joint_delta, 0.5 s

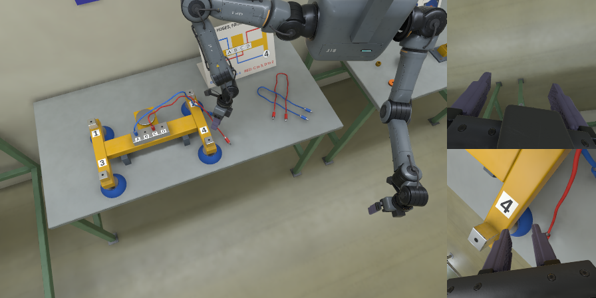R joints -1 109 -68 132 -5 -40 30, 211 -514 141, 30 -28 -91, -86 34 -39, 34. L joints 35 -4 -7 64 4 -99 4, 618 177 137, 0 0 -100, 0 -100 0, 94. Torso joints 534. Base. Camera 911 -497 1335, -43 1 -90, 1 100 1

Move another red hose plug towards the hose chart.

R483411433448684608510500 B500500500
